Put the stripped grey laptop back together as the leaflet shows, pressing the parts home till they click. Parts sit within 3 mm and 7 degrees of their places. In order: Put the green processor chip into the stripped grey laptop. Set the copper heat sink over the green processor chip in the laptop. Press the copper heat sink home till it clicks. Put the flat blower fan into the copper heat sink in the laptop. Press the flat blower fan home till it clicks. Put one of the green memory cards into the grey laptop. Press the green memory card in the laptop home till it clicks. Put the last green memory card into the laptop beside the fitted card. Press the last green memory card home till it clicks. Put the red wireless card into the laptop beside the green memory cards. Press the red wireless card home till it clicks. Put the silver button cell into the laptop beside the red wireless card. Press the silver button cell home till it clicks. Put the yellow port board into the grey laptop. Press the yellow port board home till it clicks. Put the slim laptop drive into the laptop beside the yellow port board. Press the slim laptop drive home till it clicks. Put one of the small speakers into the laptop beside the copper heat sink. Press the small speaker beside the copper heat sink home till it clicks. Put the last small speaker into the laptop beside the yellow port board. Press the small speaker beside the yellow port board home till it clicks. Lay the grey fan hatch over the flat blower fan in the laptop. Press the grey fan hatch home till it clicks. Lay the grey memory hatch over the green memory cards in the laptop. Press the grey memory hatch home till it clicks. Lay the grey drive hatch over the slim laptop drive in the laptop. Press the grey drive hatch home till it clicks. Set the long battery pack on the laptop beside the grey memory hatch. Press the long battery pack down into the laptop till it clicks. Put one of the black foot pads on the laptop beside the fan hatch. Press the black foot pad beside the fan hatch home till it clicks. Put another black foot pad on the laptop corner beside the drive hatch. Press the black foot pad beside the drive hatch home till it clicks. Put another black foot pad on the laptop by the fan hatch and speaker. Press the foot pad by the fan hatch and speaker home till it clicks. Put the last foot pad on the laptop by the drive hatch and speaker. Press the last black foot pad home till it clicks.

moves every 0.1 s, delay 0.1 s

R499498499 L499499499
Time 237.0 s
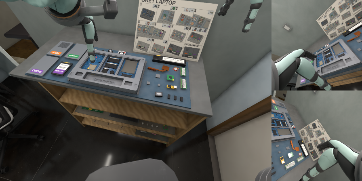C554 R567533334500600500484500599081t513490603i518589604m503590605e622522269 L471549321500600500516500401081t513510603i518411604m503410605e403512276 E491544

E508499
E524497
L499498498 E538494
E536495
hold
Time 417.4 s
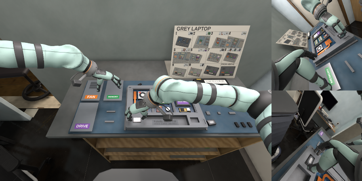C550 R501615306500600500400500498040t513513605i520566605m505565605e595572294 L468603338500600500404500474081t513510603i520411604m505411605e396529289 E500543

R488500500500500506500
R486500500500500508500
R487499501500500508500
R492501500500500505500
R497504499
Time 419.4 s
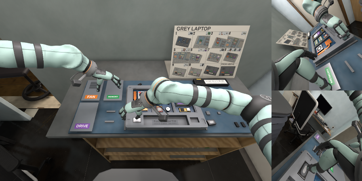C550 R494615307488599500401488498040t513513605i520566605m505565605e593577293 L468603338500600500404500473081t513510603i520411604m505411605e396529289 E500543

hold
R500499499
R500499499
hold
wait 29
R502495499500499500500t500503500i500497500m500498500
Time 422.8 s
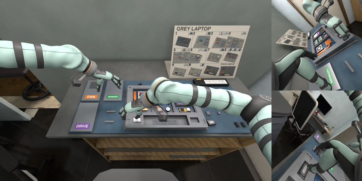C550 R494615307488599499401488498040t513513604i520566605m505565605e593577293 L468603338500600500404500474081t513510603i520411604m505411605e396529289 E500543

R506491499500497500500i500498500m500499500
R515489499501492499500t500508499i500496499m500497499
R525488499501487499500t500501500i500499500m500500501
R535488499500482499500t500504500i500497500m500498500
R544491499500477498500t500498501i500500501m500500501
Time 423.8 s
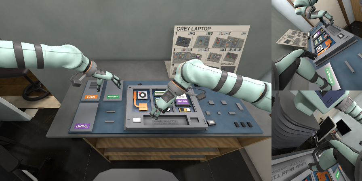C550 R528608307493600496420492441034t513516605i520562606m505563605e609566286 L468603338500600500404500474081t513510603i520411604m505411605e396529289 E500543

R554501499501471497500
R554503499501471498500
R554504499502471498500
R554506499502471498500
R554508498502472498500
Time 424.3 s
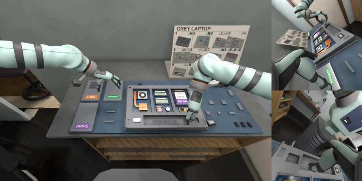C550 R558609307497600497462496408034t513516604i520562605m505563605e616559280 L468603338500600500404500474081t513510603i520411604m505411605e396529289 E500543

R551511498502473498500
R547514499502475498500e507493492
R538516499501480498500e505494494
R527517499501485499500e502501497
R515514499501491499500e501506498
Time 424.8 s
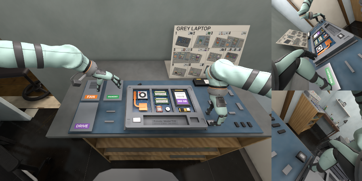C550 R584616307500600499508499400034t513516604i520562605m505563605e621555274 L468603338500600500404500474081t513510603i520411604m505411605e396529289 E500543

R506510498
R501506499
R500503499
hold
hold
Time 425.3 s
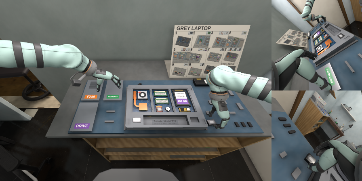C550 R588622307500600500516500401034t513516604i520562605m505563605e621558273 L468603338500600500404500473081t513510603i520411604m505411605e396528289 E500543

hold
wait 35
R500501499
R500504498
R500505498
R500505499
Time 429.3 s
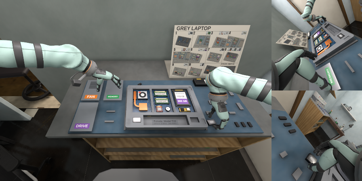C550 R588624306500600500516500401034t513516604i520562605m505563605e621558273 L468603338500600500404500474081t513510603i520411604m505411605e396528289 E500543

R500504499
R499502499
R499500499501501501500
hold
R500498499500500500500
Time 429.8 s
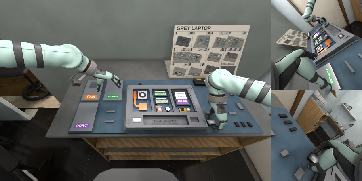C550 R588626306500600500515500401034t513516604i520562605m505563605e621560273 L468603338500600500404500474081t513510603i520411604m505411605e396528289 E500543

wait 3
Rt500501500i500499500m500499500
Rt500505500i500495500m500495500
Rm500495500
Rt500505500i500495500m500494500
Rt500504500i500494500m500494500
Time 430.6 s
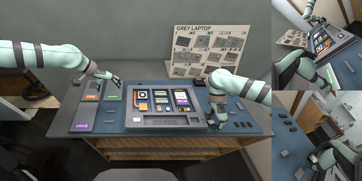C550 R588626306500600500515500401027t513520604i520559605m505559606e621560273 L468603338500600500404500474081t513510603i520411604m505411605e396528289 E500543

Rt500504500i500494500m500494500
Rt500499500i500498500m500499500
Rt500504499i500499499m500498499
Rt501509498i499497499m500497498
Rt501511497m500496498
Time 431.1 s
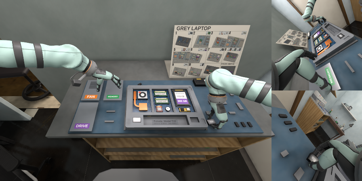C550 R588626306500600500515500401022t513521605i520555606m506555606e621560273 L468603338500600500404500474081t513510603i520411604m505411605e396528289 E500543

Rt501511497i499495498m500495498
R499497499
R499495498
R499489498i500495499
R498481499
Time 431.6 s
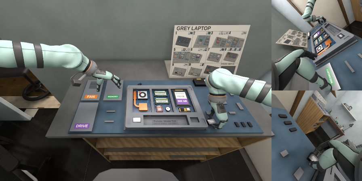C550 R588625306500600500515500401020t513523604i520555605m506555605e621560273 L468603338500600500404500474081t513510603i520411604m505411605e396528289 E500543

R490475499501502499500
R479472499503504499500
R469474498505505498500
R462481498505507497500
R464492498505507498500
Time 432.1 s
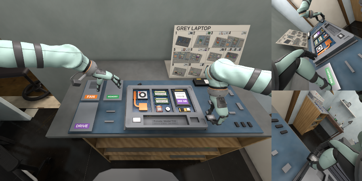C550 R580613306502600505510505401020t513523604i520555605m506555605e620552275 L468603338500600500404500474081t513510603i520411604m505411605e396528289 E500543

R471503498504505499500
R481508499502503499500
R491508499501502500500
R497506499
R500504499
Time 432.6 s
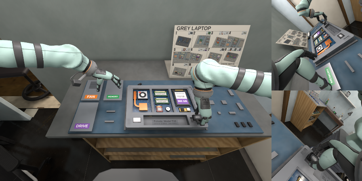C550 R566614306506599511502511401020t513523604i520555605m506555605e616555281 L468603338500600500404500474081t513510603i520411604m505411605e396528289 E500543

hold
hold
hold
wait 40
Rt502509498i499494499
hold
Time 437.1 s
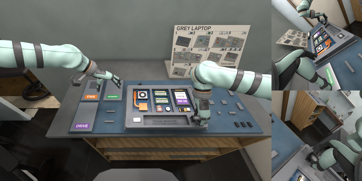C550 R566615306505599511502511401020t513523604i520555605m506555605e616556281 L468603338500600500404500474081t513510603i520411604m505411605e396528289 E500543

R500500499
R500502499
R500503499499500500500
R500502499
R499502499
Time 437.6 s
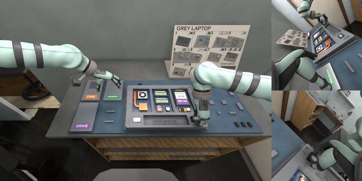C550 R567617306505599510502510400020t514522604i520555606m506555605e616557281 L468603338500600500404500474081t513510603i520411604m505411605e396528289 E500543

hold
R499499498
R499499497
R498500497498500501500
R499500499495500503500
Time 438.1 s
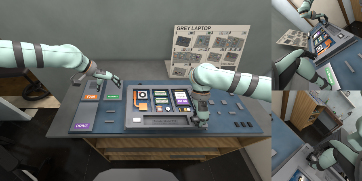C550 R566617306505599509502509400020t514522604i520555606m506555605e615557281 L468603338500600500404500474081t513510603i520411604m505411605e396528289 E500543

R500500500493501504500
R501500500494501504500t500510498m499496499
R501499500496500503500
R501499500
R501498500
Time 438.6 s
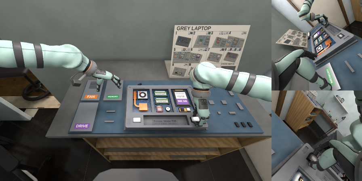C550 R566618306499600499501499400020t513522604i520554606m505555605e615558282 L468603338500600500404500474081t513510603i520411604m505411605e396528289 E500543

hold
hold
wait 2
Ri499496499
R499499499t500505499i500498499m500498499
R499500499t500499500i501500500m500501500
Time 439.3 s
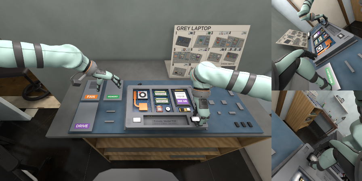C550 R566618306499600499501499400020t513522605i520555606m505555605e614558282 L468603338500600500404500474081t513510603i520411604m505411605e396528289 E500543

Ri500501500
R500499499t500498500i500502500m500502500
R500497500t500498500i499503500m500502500
R500494500t500496500i500504500m500504500
R500492499500500499500t500497500i500504500
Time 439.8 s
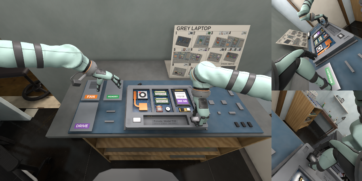C550 R566617306499600499501499400025t513520605i520557606m505557606e614558282 L468603338500600500404500474081t513510603i520411604m505411605e396528289 E500543

R500492498t500499500i500502500
R500494498
Rt500501500
R500499499501500500500
hold
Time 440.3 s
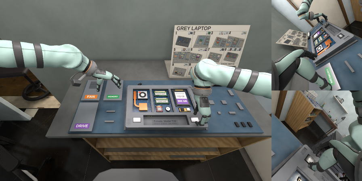C550 R566615306500600500501500400029t513518604i520560606m505560606e615556282 L468603338500600500404500474081t513510603i520411604m505411605e396528289 E500543

hold
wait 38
R499498493494500500500
R497499487488500500500
R496500487488499500500e488475514
R499499492e487462514
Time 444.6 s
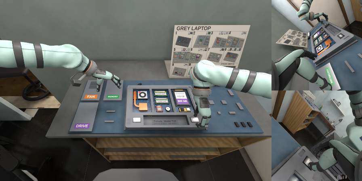C550 R566615303500600491501491400029t513519604i520560606m505560606e614556283 L468603338500600500404500473081t513510603i520411604m505411605e396528289 E500543

R501498498499501500500e490471509
Re491481507
R500499498500500500500e492486506
R500500498499500500500
R500504498
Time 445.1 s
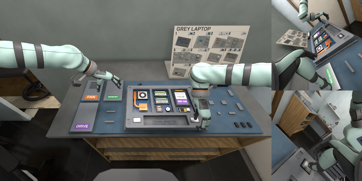C550 R566616302500599486501486401029t513519604i520560606m505560606e609541288 L468603338500600500404500474081t513510603i520411604m505411605e396529289 E500543

R500508498
R500511498
R500514498
R501516497498500500500t498499501
hold
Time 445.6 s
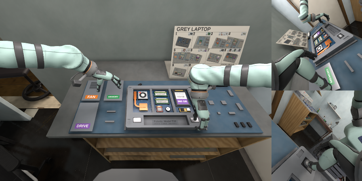C550 R566618302500599487501487401027t515521603i520560606m505560606e609542289 L468603339500600500404500474081t513510603i520411604m505411605e397529290 E500543

R503513496t495497502
R503507496t494496503
R503499495t494495503
R502493495t494495502e503504498
R501491496499500500500t495496501e500494499
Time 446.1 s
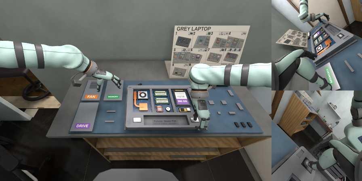C550 R566617302501599486501486401027t514520605i520560606m505560606e609542288 L468603338500600500404500474081t513510603i520411604m505411605e397529290 E500543

R501492497t500500499e497489501
Rt503501499e497495502
Rt503502499
hold
hold
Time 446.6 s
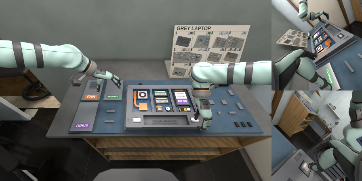C550 R566614301501599485501485401029t512518605i520560606m505560606e609539288 L468603338500600500404500473081t513510603i520411604m505411605e396528289 E500543

R500499499
hold
hold
hold
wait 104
R499495499502500500500
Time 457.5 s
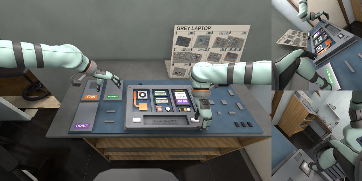C550 R566614301501599485501485401029t512519605i520560606m505560606e609539288 L468603338500600500404500474081t513510603i520411604m505411605e396528289 E500543

R499492500503500501500
R499489499506500501500
R500487498509500500500
R500484497508500500500
R500481498506500500500
